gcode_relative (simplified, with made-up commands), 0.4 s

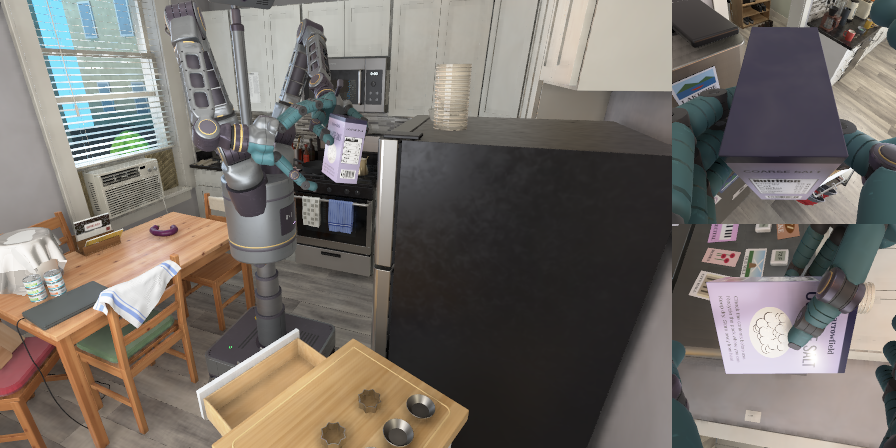R 513 -380 1544, 73 66 -17, 13 11 99, 202, tips 0 -138 220, 37 136 222, 0 136 222, -37 136 222. L 571 -311 1555, 53 -71 -47, -73 -66 16, 69, tips 0 50 232, 37 -48 235, 0 -48 235, -37 -48 235. Camera 1007 -1463 1769, -34 85 -39, 93 37 -1

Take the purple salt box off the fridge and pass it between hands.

T1 G91 G1 X35.0 Y31.6 Z-7.4 A-0.2 B-0.2 C-0.2 S201.7
T1 M100 (thumb) 0.0 12.9 7.8
T1 M100 (index) 0.0 -14.9 9.2
T1 M100 (middle) 0.0 -14.9 9.2
T1 M100 (ring) 0.0 -14.9 9.2
T2 G91 G1 X0.3 Y-0.3 Z-0.1 A0.0 B0.0 C0.0 S54.7
